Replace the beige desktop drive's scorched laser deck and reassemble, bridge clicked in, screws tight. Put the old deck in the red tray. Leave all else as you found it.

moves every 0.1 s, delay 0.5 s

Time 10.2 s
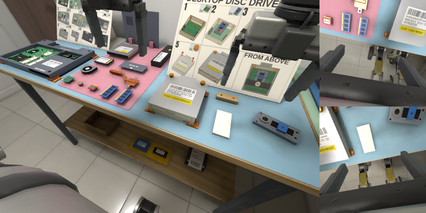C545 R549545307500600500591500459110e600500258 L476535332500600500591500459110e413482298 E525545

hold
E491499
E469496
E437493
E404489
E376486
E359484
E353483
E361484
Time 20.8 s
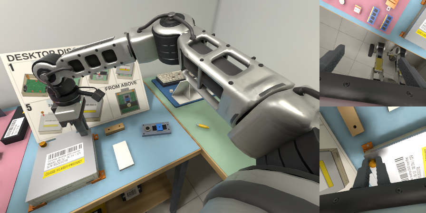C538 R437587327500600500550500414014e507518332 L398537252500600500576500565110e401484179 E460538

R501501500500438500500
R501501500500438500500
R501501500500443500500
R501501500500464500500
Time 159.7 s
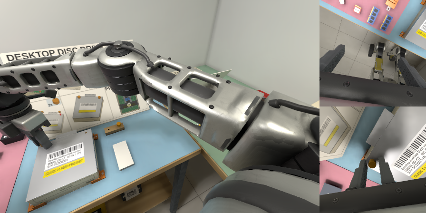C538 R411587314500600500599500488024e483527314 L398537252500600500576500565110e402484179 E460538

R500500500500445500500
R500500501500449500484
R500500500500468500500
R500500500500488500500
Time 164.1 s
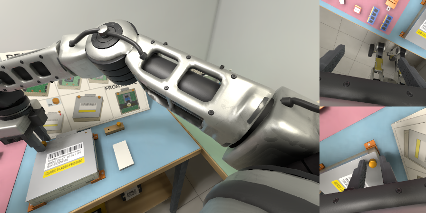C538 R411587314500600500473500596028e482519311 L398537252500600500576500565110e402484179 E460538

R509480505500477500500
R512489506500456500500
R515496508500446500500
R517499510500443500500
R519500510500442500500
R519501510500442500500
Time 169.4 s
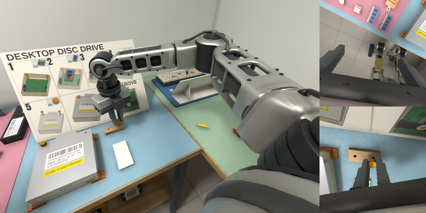C538 R460587341500600500567500575015e531524340 L398537252500600500576500565110e402484179 E460538

R477509487500484501500
R490514494500494501500
R498511499
hold
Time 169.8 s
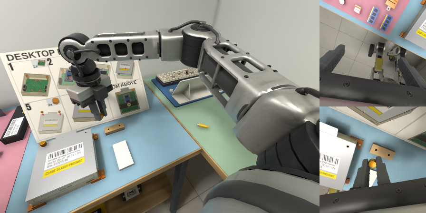C538 R445578332500600500535500594015e515522336 L398537251500600500576500565110e402484179 E460538

hold
R501505499
R501510499
R501511499501501500500
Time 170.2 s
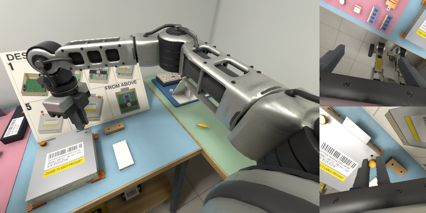C538 R437582327500600500515500599015e509524334 L398537251500600500576500565110e402484179 E460538

R500508500
R500504500500500500500
hold
hold
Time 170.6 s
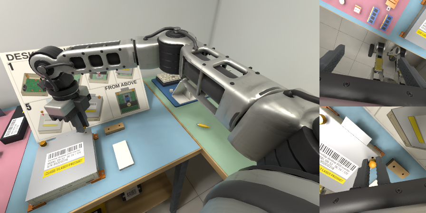C538 R437585327500600500515500599015e509525334 L398537252500600500576500565110e402484179 E460538

R500501500500524500500
R500501500500549500500
R500501500499560500500
R500501500499560500500
R500501500500560500500
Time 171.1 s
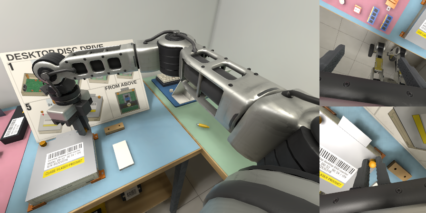C538 R437587327500600501516499599015e509526334 L398537252500600500576500565110e402484179 E460538

R500501500500560500500
R500501500500560500500e500493499
R501501501500560500500
R501501501500560500500
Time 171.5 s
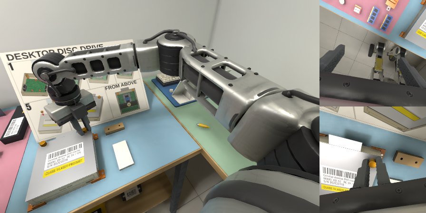C538 R437587327500600500574500567015e509525334 L398537252500600500576500565110e402484179 E460538

R501501501500560500500
R501501500500560500500
R501501500500560500500
R501501500500559500500
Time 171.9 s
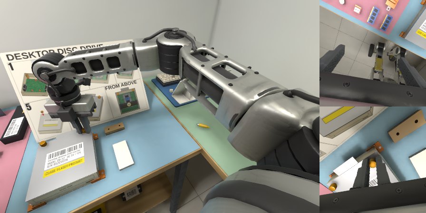C538 R437587327500600500599500486014e508523333 L398537252500600500576500565110e402484179 E460538

R501501500500559500500
R501501500500560500500e501494499
R501501500500560500500
R501501500500560500500
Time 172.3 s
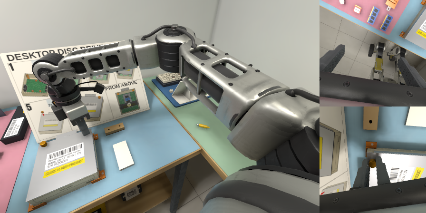C538 R437587327500600500552500415014e508522333 L398537251500600500576500565110e402484179 E460538

R501501500500560500500
R501501500500560500500e499492498
R501501500500560500500
R501501499500559500500
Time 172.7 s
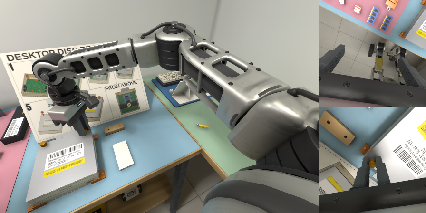C538 R437587327500600500468500405014e508520333 L398537251500600500576500565110e402484179 E460538

R501501499500559500500
R501501499500560500500
R500501499500560500500
R500501499500560500500e498491496
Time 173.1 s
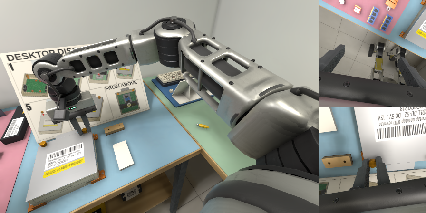C538 R437587327500600500407500464014e508518332 L398537252500600500576500565110e402484179 E460538

R500501500500556500500
R500501500500535500500
R500501500500513500500
hold
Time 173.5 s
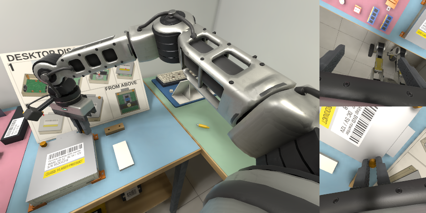C538 R437587327500600501413500549014e507515331 L398537251500600500576500565110e402484179 E460538

hold
R500501500500499500510
hold
hold
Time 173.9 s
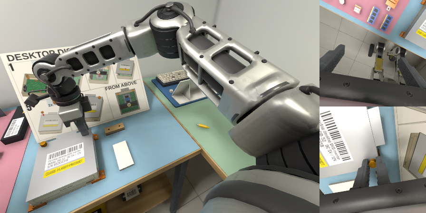C538 R437587327500600500459500591014e506513330 L398537251500600500576500565110e401484179 E460538

hold
R500500500500496500500
R500500500500476500500
R500500500500454500500
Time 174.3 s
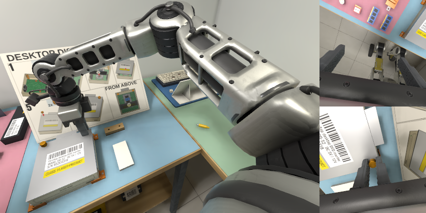C538 R437587327500600500460500592024e506513330 L398537251500600500576500565110e402484179 E460538

R500500500500442500500
R500500500500440500500
R500500500500440500500
R500500500500440500500
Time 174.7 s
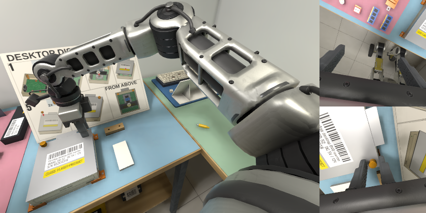C538 R437588327501600500454500589024e506513330 L398537252500600500576500565110e402484179 E460538

R500500500500440500500e501503501
R500499500500440500500
R500500500500440500500
R500500500500440500500
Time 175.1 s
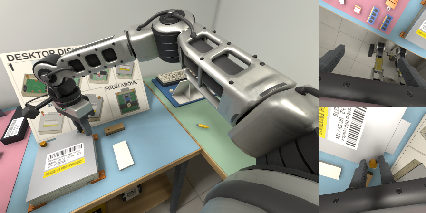C538 R437587327500600500403500526025e507517332 L398537251500600500576500565110e402484179 E460538

R500500500500440500500
R500500500500440500500
R500500500500440500500
R500500500500440500500
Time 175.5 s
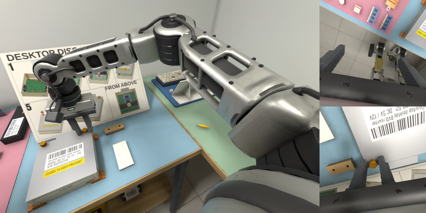C538 R437587327500600500419500442025e508519332 L398537251500600500576500565110e402484179 E460538

R500500500500440500500
R500500500500439500500e499501500
R500500500500440500500
R500500500500440500500
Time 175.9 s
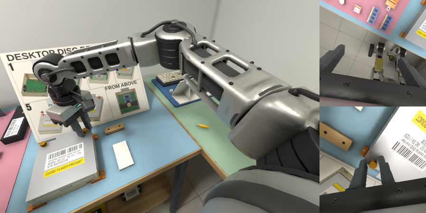C538 R437587327500600500493500400025e508522333 L398537252500600500576500565110e402484179 E460538

R500500500500440500500
R500500500500440500500
R500500500500440500500
R500500500500440500500
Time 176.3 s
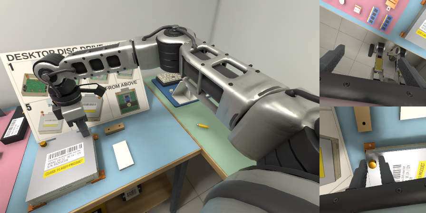C538 R437587327500600500573500432025e509523333 L398537251500600500576500565110e402484179 E460538

R500500500500440500500
R500500500500440500500
R500500500500440500500e500500500
R500500500500444500484
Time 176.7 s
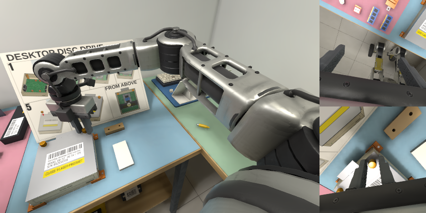C538 R437587327500600500599500513025e509525334 L398537252500600500576500565110e402484179 E460538

R500500500500464500500
R500500500500486500500
hold
R500500500500504500500
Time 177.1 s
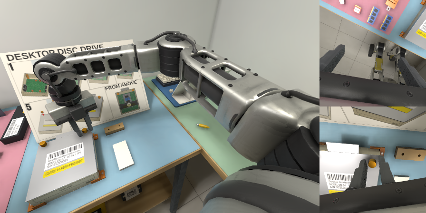C538 R437587327500600500553500585025e509526334 L398537251500600500576500565110e402484179 E460538

R500500500500525500500
R500500500500548500500
R500500500500559500500
R500500500500560499500
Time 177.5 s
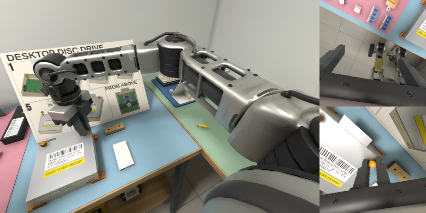C538 R437587327500600500513500599014e509527334 L398537251500600500576500565110e402484179 E460538

R500500501500560499500e500495499
R500500501500561500500
R500500501500561500500
R501500501500561500500
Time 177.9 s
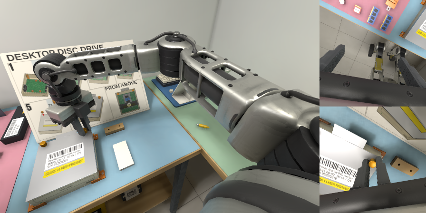C538 R437587327500600500556500583014e509526334 L398537251500600500576500565110e402484179 E460538

R501500501500561500500
R501500501500561500500e500493499
R501500501500561499500
R501500501500561499500
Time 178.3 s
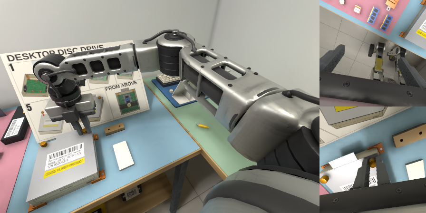C538 R437587327500600500600500509014e509525334 L398537252500600500576500565110e402484179 E460538

R502500500500560499500
R502500500500560499500
R502500500500561499500
R502500500500561499500
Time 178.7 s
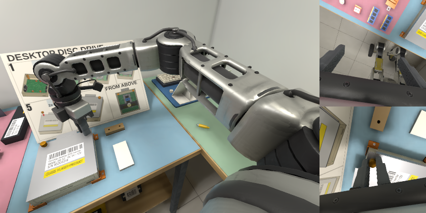C538 R437587327500600500570500428014e508523333 L398537251500600500576500565110e402484179 E460538

R502500500500561499500e500492498
R502500499500561499500
R501500499500560500500
R501500499500560500500
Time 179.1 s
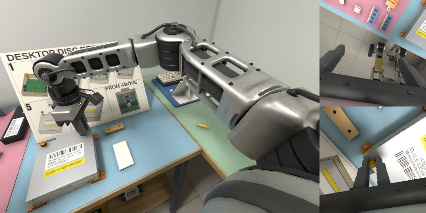C538 R437587327500600500488500401014e508521333 L398537252500600500576500565110e402484179 E460538

R501500499499561500500
R501500499499561500500e498491497
R501500499499561500500
R500500499500560500500
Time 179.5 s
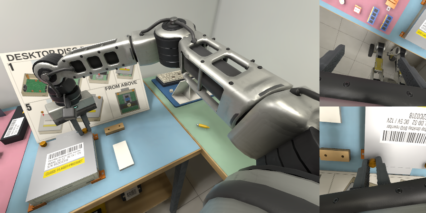C538 R437587327500600501415500447014e508518332 L398537251500600500576500565110e402484179 E460538

R500500499500560500500
R500500499500557500500
R500500499500536500500
R500500500500513500500
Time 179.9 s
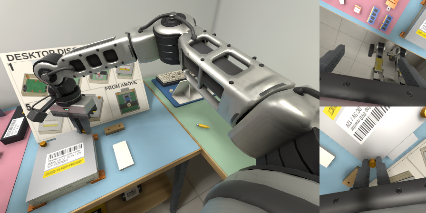C538 R437587327500600500406500533014e507515331 L398537251500600500576500565110e402484179 E460538

R500500500500502500500
hold
R500500500500500500510
hold
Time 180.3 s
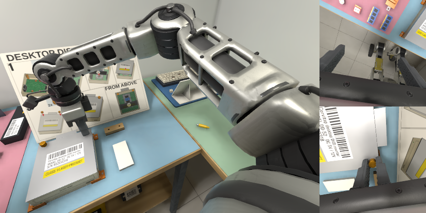C538 R437587327500600501461499592014e507513330 L398537251500600500576500565110e402484179 E460538

hold
hold
R500500500500496500500
R500500500500475500500
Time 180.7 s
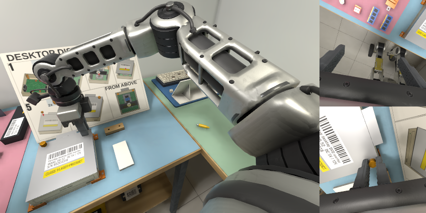C538 R437587327500600501465499594017e507513330 L398537251500600500576500565110e402484179 E460538

R500500500500453500500
R500500500500442500500
R500500500500440500500
R500500500500439500500
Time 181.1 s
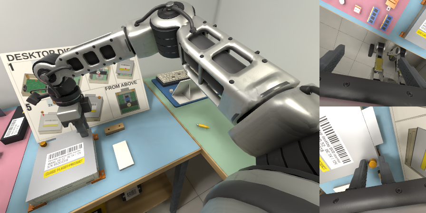C538 R437587327500600501463500593024e507513330 L398537251500600500576500565110e402484179 E460538

R500500500500439500500
R500500500500439500500e500504501
R500500500500440500500
R500500500500440500500
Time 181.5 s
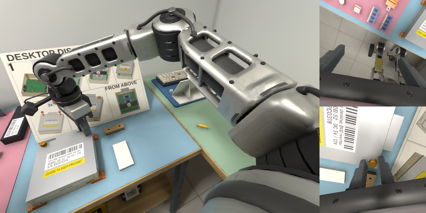C538 R437587327500600500409500541024e507516331 L398537251500600500576500565110e402484179 E460538

R500500500500439500500
R500500501500439500500
R500500500500439500500
R500501500500439500500
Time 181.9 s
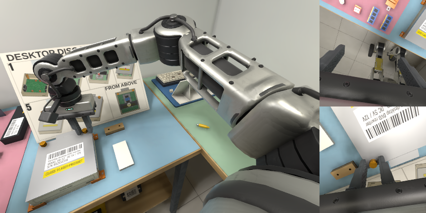C538 R437587327500600500411500455024e508518332 L398537251500600500576500565110e402484179 E460538

R500500500500439500500e500501500
R500500500500440500500
R500500500500440500500
R500500500500439500500
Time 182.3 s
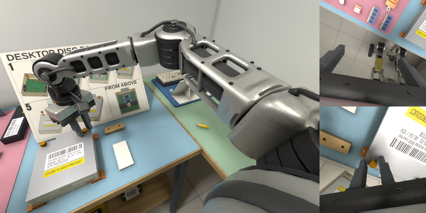C538 R437587327500600500479500402024e508521333 L398537252500600500576500565110e402484179 E460538

R500500500500439500500
R500500500500439500500
R500500500500439500500
R500500500500440500500
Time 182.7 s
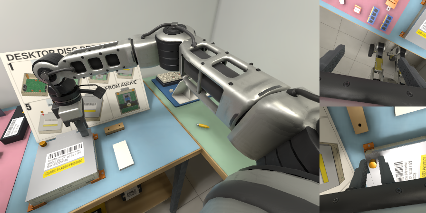C538 R437587327501600500563500422024e508522333 L398537251500600500576500565110e402484179 E460538

R500500500500440500500
R500500500500439500500e499500500
R500500500500439500500
R500500500500439500500
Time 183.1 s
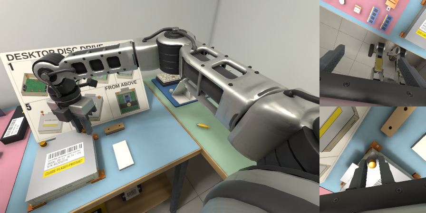C538 R437587327500600501600500501024e509525334 L398537252500600500576500565110e402484179 E460538

R500501500500444499484
R500500500500464499500
R500500500500486500500
R500500500
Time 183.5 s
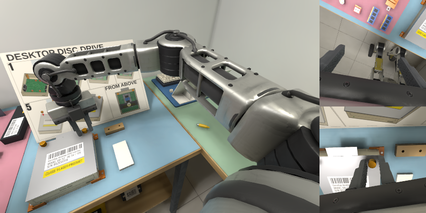C538 R437587327500600500562500578024e509526334 L398537252500600500576500565110e402484179 E460538

R500500500500505500500
R500500500500525500500
R500500500500547500500
R500500500500558500500
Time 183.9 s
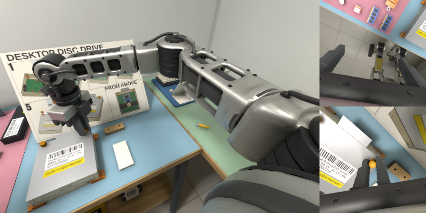C538 R437587327500600500513500599014e509527334 L398537251500600500576500565110e402484179 E460538

R500500500500561500500e499494499
R500500500500561500500
R500500500500561500500
R500500501500561500500
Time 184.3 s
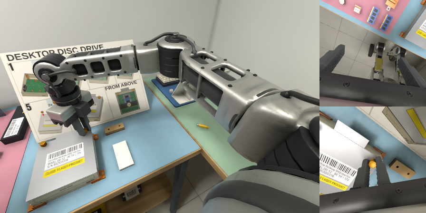C538 R437587327500600500546500589014e509527334 L398537251500600500576500565110e402484179 E460538

R501500501500561500500
R501500501500560500500
R501500500500560500500
R501500500500561500500e500493499
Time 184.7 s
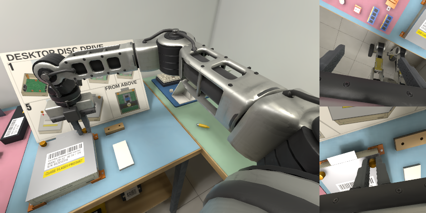C538 R437587327500600500598500520014e509525334 L398537251500600500576500565110e402484179 E460538

R501500500500561500500
R501500500500561500500
R502500500500561500500
R502500500500561500500
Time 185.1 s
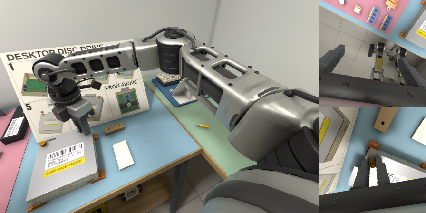C538 R437587327500600500577500437014e508524333 L398537252500600500576500565110e402484179 E460538

R502500500500560499500
R502500500500560499500
R501500499499561499500e500493498
R501500499499561500500
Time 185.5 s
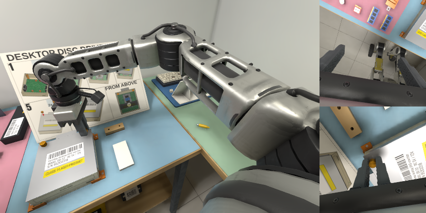C538 R437587327499600500499500400014e508522333 L398537251500600500576500565110e402484179 E460538

R501500499500561500500
R501500499500561500500
R501500499500560500500
R501500499499560500500e497489496
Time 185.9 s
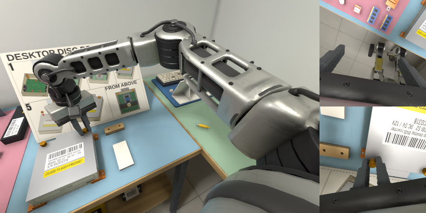C538 R437587327500600500422500438014e508520332 L398537251500600500576500565110e402484179 E460538

R501500499499561500500
R500500499500561500500
R500500499500556500500
R500500499500536500500
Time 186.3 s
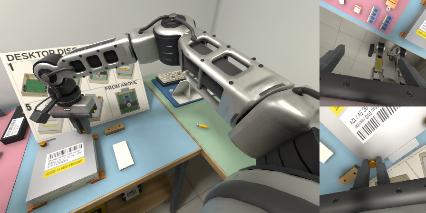C538 R437587327500600501402500522014e508517332 L398537251500600500576500565110e402484179 E460538

hold
R500500500500502500500
hold
R500500500500500500510
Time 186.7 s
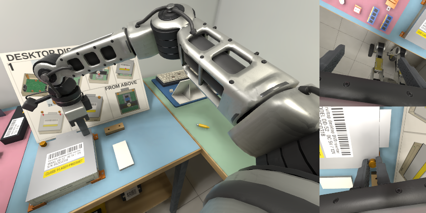C538 R437587327500600500454500589014e507513330 L398537251500600500576500565110e402484179 E460538

hold
hold
hold
R500500500500496500500
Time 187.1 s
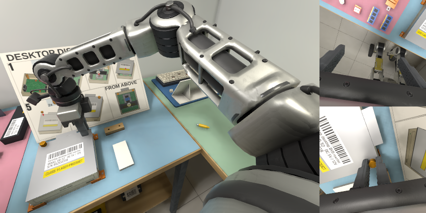C538 R437587327500600501465500594014e506512330 L398537251500600500576500565110e402484179 E460538

R500500500500475500500
R500500500500453500500
R500500500500442500500
R500499500500440500500
R500500500500439500500
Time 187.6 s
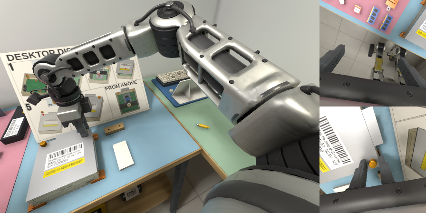C538 R437587327500600500464500593024e506512330 L398537251500600500576500565110e402484179 E460538

R500500500500439500500
R500501500500439500500
R500500500500440500500
R500500500500440500500
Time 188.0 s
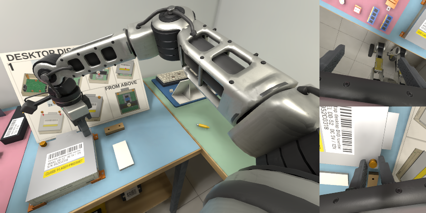C538 R437587327500600500414500551024e507516331 L398537251500600500576500565110e402484179 E460538

R500500500500439500500
R500500500500439500500e502503501
R500500500500439500500
R500500500500439500500
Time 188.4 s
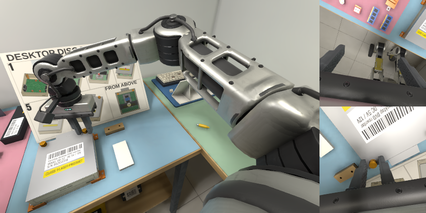C538 R437587327500600500407500465024e508519332 L398537252500600500576500565110e402484179 E460538

R500500500500440500500
R500500500500440500500
R500500500500439500500
R500500500500439500500e502503501
